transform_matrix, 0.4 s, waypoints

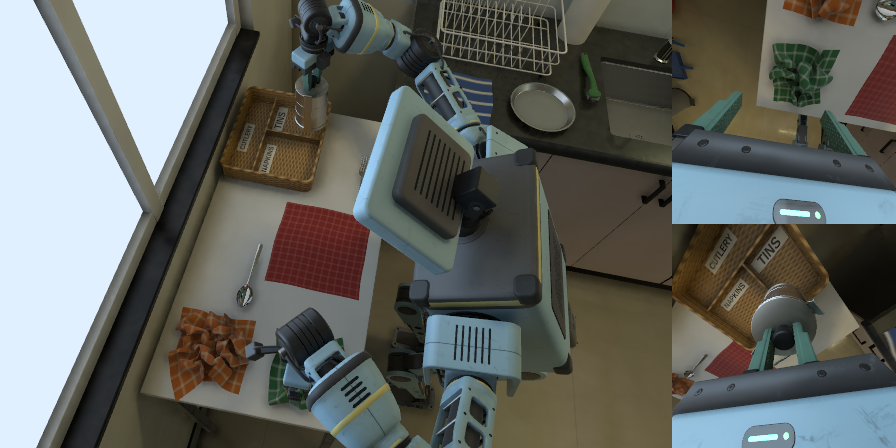R 546 -408 238, 0 0 -100, -50 -86 0, 26. L 404 333 227, 0 0 -100, 0 -100 0, 110. Base. Camera 369 554 1183, 3 -50 -87, -98 -19 7
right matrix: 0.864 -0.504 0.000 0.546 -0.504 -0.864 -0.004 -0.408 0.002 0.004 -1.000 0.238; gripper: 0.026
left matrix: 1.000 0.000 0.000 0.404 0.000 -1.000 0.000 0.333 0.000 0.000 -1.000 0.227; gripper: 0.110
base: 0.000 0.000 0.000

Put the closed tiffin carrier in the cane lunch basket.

right matrix: 0.864 -0.504 0.002 0.585 -0.504 -0.864 -0.006 -0.446 0.005 0.004 -1.000 0.234; gripper: 0.000
